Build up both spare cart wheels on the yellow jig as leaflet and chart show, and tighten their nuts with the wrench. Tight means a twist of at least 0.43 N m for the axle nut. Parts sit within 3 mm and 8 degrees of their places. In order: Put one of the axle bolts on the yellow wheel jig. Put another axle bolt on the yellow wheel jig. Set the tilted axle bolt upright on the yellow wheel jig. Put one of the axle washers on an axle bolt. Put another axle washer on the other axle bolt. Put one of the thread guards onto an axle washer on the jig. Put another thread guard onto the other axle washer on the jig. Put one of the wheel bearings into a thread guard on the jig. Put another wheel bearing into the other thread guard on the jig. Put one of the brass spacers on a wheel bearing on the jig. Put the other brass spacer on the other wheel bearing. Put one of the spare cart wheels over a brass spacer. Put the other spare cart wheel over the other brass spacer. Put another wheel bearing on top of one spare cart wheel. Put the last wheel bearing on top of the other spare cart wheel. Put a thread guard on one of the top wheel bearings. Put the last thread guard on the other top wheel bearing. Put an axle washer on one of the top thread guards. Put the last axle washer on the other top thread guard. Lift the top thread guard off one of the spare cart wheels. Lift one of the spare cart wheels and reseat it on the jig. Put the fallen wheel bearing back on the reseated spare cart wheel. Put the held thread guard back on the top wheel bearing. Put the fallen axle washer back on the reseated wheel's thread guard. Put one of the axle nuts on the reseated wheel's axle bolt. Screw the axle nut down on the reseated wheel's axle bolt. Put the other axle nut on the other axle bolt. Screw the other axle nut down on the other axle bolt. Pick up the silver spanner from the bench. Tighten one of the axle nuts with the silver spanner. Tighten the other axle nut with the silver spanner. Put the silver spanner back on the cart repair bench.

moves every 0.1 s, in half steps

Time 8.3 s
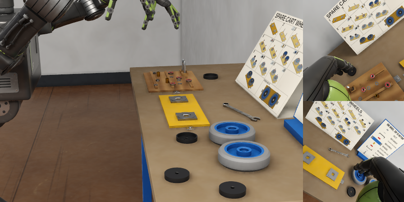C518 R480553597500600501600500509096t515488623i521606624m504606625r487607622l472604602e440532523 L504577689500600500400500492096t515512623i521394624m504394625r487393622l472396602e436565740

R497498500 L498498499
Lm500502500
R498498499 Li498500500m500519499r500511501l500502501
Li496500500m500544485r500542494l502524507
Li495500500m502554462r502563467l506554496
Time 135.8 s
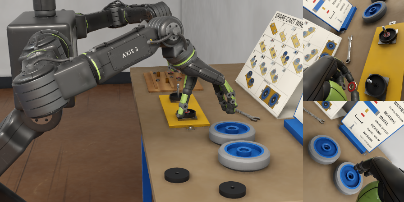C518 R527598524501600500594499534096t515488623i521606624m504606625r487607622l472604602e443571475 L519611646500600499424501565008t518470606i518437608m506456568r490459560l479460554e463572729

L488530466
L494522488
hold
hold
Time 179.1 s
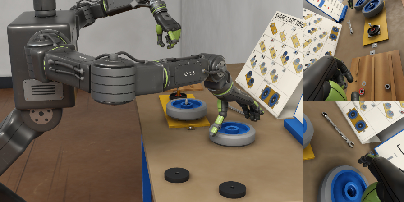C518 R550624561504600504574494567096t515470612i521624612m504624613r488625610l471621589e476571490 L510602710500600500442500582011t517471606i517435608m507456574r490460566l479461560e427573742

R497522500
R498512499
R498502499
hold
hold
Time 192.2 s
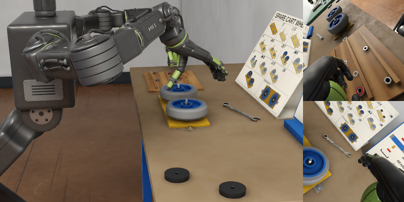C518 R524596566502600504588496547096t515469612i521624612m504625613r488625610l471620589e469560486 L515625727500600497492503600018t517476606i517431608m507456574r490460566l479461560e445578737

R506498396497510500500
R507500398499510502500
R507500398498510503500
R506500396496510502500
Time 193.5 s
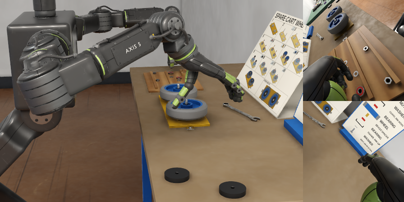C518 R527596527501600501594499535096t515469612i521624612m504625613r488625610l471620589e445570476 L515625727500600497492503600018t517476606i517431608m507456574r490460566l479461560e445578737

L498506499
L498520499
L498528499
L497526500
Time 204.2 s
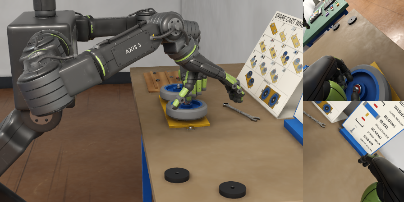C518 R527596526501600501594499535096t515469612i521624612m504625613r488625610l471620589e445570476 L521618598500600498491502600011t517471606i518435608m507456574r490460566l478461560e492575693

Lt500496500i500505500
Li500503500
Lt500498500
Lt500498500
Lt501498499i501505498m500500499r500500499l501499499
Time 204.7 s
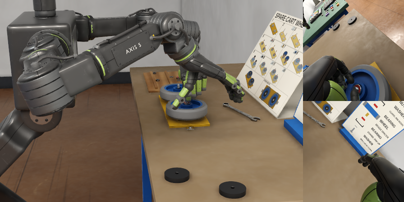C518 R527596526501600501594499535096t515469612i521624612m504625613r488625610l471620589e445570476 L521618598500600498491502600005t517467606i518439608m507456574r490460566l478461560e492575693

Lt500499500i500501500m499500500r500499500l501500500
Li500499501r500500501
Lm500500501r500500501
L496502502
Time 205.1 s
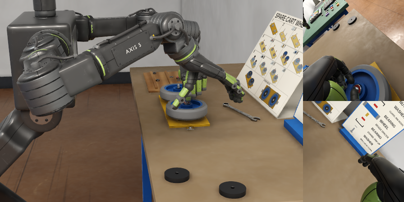C518 R527596526501600501594499535096t515469612i521624612m504625613r488625610l471620589e445570476 L521618598500600498491502600004t518466606i518439608m506456574r490460566l479461560e492575693

L496508502
L498512503e500502500
L499510502
L499506502
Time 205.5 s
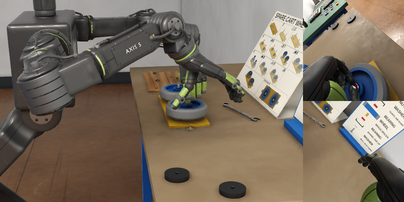C518 R527596526501600501594499535096t515469612i521624612m504625613r488625610l471620589e445570476 L521621598500600498491502600004t518466606i518439608m506456574r490460566l479461560e492575694

hold
hold
hold
Lt500506501i499494499
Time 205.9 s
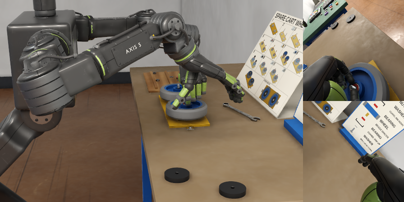C518 R527596526501600501594499535096t515469612i521624612m504625613r488625610l471620589e445570476 L521621598500600498491502600004t518467606i518439608m506456574r490460566l479461560e492576694

hold
Lt500505501i499496500
Lt500502499
L499490502t500501499
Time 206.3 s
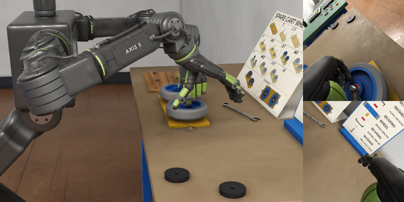C518 R527596526501600501594499535096t515469612i521624612m504625613r488625610l471620589e445570476 L521621598500600498491502600013t518473606i517433608m506456574r490460566l479461560e492576694

L498464503
L498442513500498500500
L497440543500496500500
L499452574500494500500e470478560
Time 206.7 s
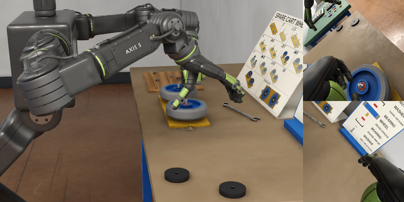C518 R527596526501600501594499535096t515469612i521624612m504625613r488625610l471620589e445570476 L521610604500600498489502599013t518473606i517434608m506456574r490460566l479461560e491572697

L499474597500490500500e457488573
Re500504500 L499492604500490500500e451500575
L498500606499490502500e446512575
L500494603500490500500e444504568
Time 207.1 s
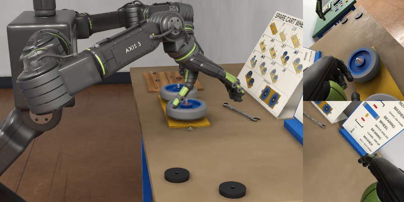C518 R527596527501600501594499535096t515469612i521624612m504625613r488625610l471620589e445570476 L522608627501600497481503598013t518473606i517434608m506456574r490460566l479461560e480571713

L499504604502490501500e440504563
L499498604500490500500
L499496604500490500500
L499498604502490501500
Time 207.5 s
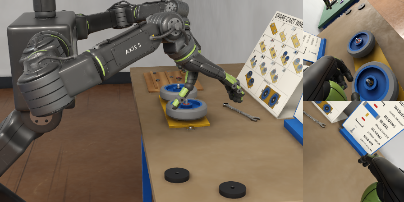C518 R527596526501600501594499535096t515469612i521624612m504625613r488625610l471620589e445571476 L522608650501600497473503596013t518473606i517434608m506456574r490460566l479461560e466572726

L500500606502488501500
L499500604500488500500
L499498607500490500500e443500529
L498498606500490500500e449496524
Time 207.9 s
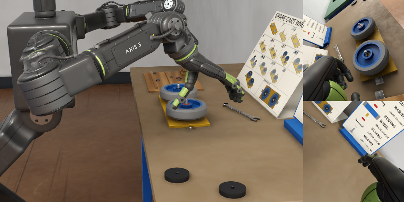C518 R527596527501600501594499535096t515469612i521624612m504625613r488625610l471620589e445570476 L522608673501600497465503594013t518473606i517434608m506456574r490460566l479461560e453574734

L499498604502490501500e454498521
L499500604502490501500e461502515
L500504603500490500500e465502513
L501516598500490500500e469504512
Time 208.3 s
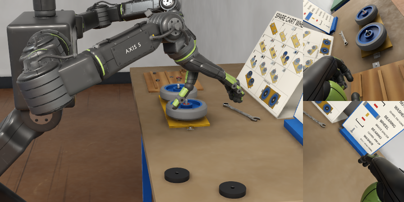C518 R527596527501600501594499535096t515469612i521624612m504625613r488625610l471620589e445570476 L522610696501600497458503591013t518473606i517434608m506456574r490460566l479461560e444574738

L501542586501490498500
L499562564503494500500
L498566536502496501500
L499554514
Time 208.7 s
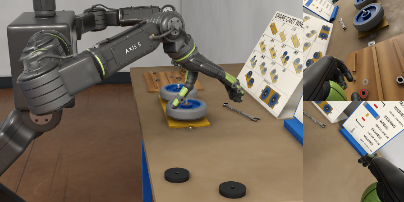C518 R527596527501600501594499535096t515469612i521624612m504625613r488625610l471620589e445570476 L523623708500600498454502589013t518473606i517434608m506456574r490460566l479461560e440577739

L499530504
hold
hold
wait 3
L500498497
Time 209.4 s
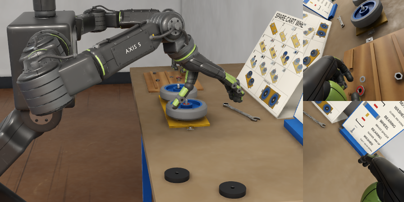C518 R527596527501600501594499535096t515469612i521624612m504625613r488625610l471620589e445570476 L523625708501600498454502589013t518473606i517434608m506456574r490460566l479461560e440578739

hold
hold
L500500500t500501501i500499500
L500512500t500503501i500497500
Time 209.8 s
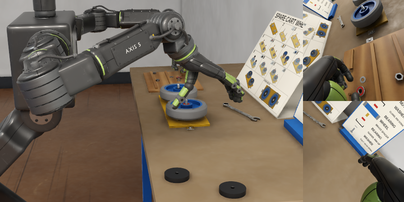C518 R527596527501600501594499535096t515469612i521624612m504625613r488625610l471620589e445570476 L523625708501600498454502589014t518473607i517433608m506456574r490460566l479461560e440578739

L498526499
L497530500
L497524500
L500518500
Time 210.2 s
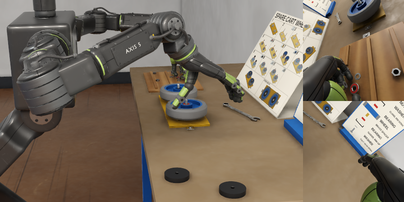C518 R527596527501600501594499535096t515469612i521624612m504625613r488625610l471620589e445570476 L523632708501600498454502589017t518476607i517431608m506456574r490460566l479461560e440579739

L498512499
hold
Lt499500500
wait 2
Lt500495500i500505500
hold
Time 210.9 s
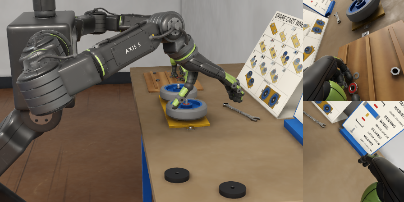C518 R527596527501600501594499535096t515469612i521624612m504625613r488625610l471620589e445570476 L523632708501600498454502589016t517475606i517432608m506456574r490460566l479461560e440580739

Li501505500
Lt501498500i501505500
Li501505500
Lt501501500i499500500
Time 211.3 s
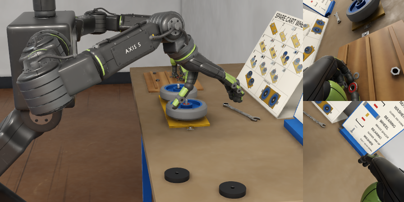C518 R527596527501600501594499535096t515469612i521624612m504625613r488625610l471620589e445570476 L523632708501600498454502589009t517471606i518438608m506456574r490460566l479461560e440580739

Lt500500499i500501499m500500499r500500499l500500499
Lt500497498i500503498m500500497r500500497l500500497
L500496500l501500497
L500488500t500496499i501505499m500500497r500500497
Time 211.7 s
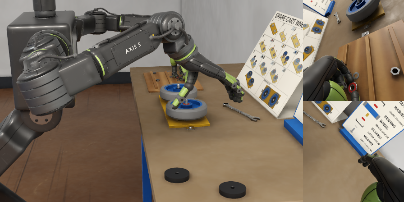C518 R527596527501600501594499535096t515469612i521624612m504625613r488625610l471620589e445570476 L523633708501600498454502589008t518470606i518438607m507456572r490460564l479461558e440580739

L500480500m500500497r500500497l501499497
L497478500m500500497r500500497
L497482500m500500497r500500497l500500498
Lm500500497r500500497l500500498
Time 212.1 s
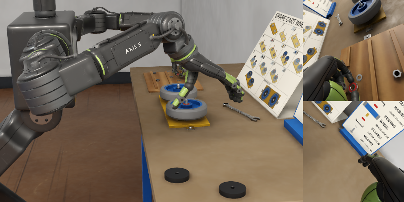C518 R527596527501600501594499535096t515469612i521624612m504625613r488625610l471620589e445570476 L523629708501600498454502589008t518470606i518438608m507456568r490460561l479461555e440579739

hold
Lm500500497r500499497l500499498
hold
L500482497
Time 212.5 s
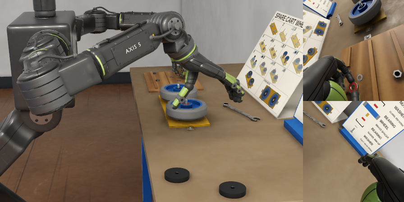C518 R527596527501600501594499535096t515469612i521624612m504625613r488625610l471620589e445570476 L523628708501600498454502589008t518470606i518438608m507456565r490459557l479460552e440579739

L499454494i501506497m500499498r500499499l500499499
L498430483e502478501
L495420461
L494432435r499498499l500499499
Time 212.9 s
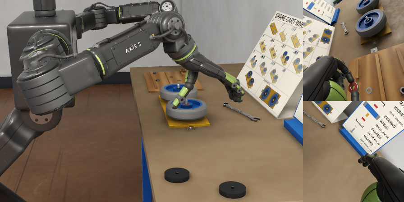C518 R527596527501600501594499535096t515469612i521624612m504625613r488625610l471620589e445570476 L522614702501600498454502589008t518470607i518438608m507455563r490458556l478459551e440575739

L492454414500500503500
L492476401
L493492397500500503500
L493498397e536494489
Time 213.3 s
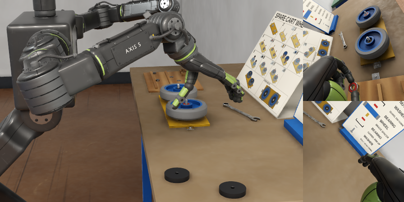C518 R527596527501600501594499535096t515469612i521624612m504625613r488625610l471620589e445570476 L521610680499600499454500589008t518470607i518438608m507455563r490457556l478458551e446574737

L493498397e538492483
L491498396499500502500e546492479
L490500397500500503500
L492498398
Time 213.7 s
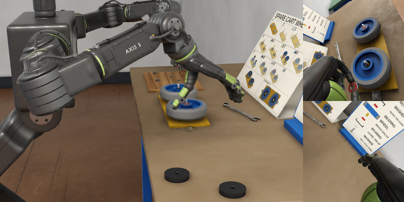C518 R527596527501600501594499535096t515469612i521624612m504625613r488625610l471620589e445570476 L519610658497600499454499589008t518470607i518438608m507455563r490457556l478458551e456572733

L492498398499500502500
L491508416
L494526445500500500500
L495528474
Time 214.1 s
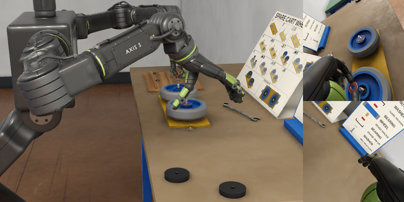C518 R528596526501600501594499535096t515469612i521624612m504625613r488625610l471620589e445570476 L518613641496600500454499589008t518470607i518438608m507455563r490457556l478458551e467573726

L496514492
Le501496498
L498498503
hold
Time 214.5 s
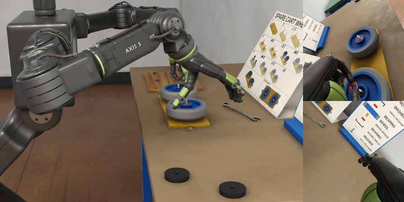C518 R527596527501600501594499535096t515469612i521624612m504625613r488625610l471620589e445570476 L518615641496600499454499589008t518470607i518438608m507455563r490457556l478458551e467573726

L498506503
L498514503498500499500
L498520503500500497500
L498518503
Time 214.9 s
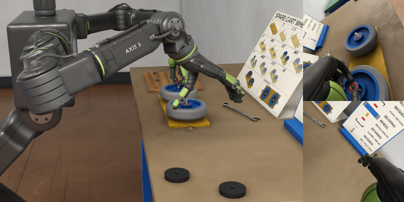C518 R527596526501600501594499535096t515469612i521624612m504625613r488625610l471620589e445570476 L518618641498600499454500589008t518470607i518438608m507455563r490457556l478458551e466574726

L499516502
L499518502
L499514502
L496506502
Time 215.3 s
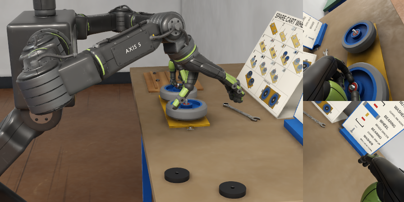C518 R527596526501600501594499535096t515469612i521624612m504625613r488625610l471620589e445570476 L518622641498600499454500589008t518470607i518438608m507455563r490457556l478458551e466576726

hold
L499500502
L499500502
Lt499499499i500503499
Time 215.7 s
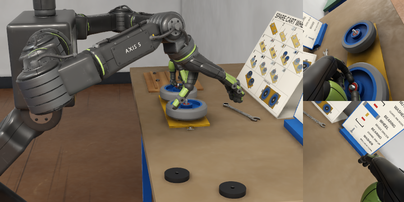C518 R527596526501600501594499535096t515469612i521624612m504625613r488625610l471620589e445570476 L518622641498600499454500589008t518470607i518438608m507455563r490457556l478458551e466576726

Lt499500500i500500501
Lt500502500i500498500
Lt500505501i500495500
Lt500505500
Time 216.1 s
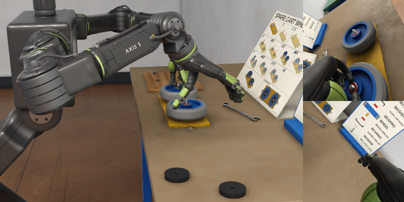C518 R527596526501600501594499535096t515469612i521624612m504625613r488625610l471620589e445570476 L518622641498600499454500589013t517473607i518435608m507455563r490457556l478458551e466576726

Lt500502500
hold
Li499498501
hold
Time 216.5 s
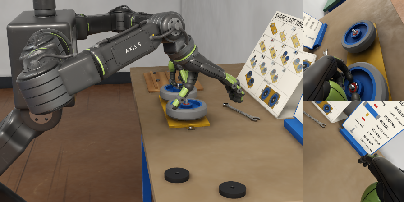C518 R527596526501600501594499535096t515469612i521624612m504625613r488625610l471620589e445570476 L518622641498600499454500589015t517474607i518433608m507455563r490457556l478458551e466576726

hold
L499492502498500499500
L499480502496500495500
L497478500498500493500i500499500m500501502r500501502l500501501
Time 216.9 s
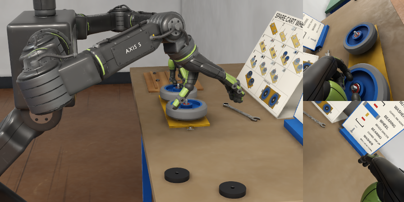C518 R528596526501600501594499535096t515469612i521624612m504625613r488625610l471620589e445570476 L518619641500600498454502589015t517474607i517432609m507455563r490457556l478458551e466576727

L497488500m500501506r500502504l500502504
Li500500499m500502507r501503505l501503504
Lm500501507r500501506l501501505
Lm500500505
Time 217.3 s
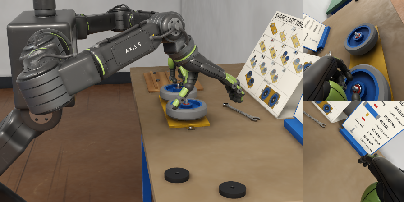C518 R527596526501600501594499535096t515469612i521624612m504625613r488625610l471620589e445570476 L518619641501600498454502589014t517474607i517432608m507457571r490460562l478461556e465575727

Lm500499504r500500504l500500503
Lr500500502
Lr500500502l500500502
hold
Ll501500501
L498498503
hold
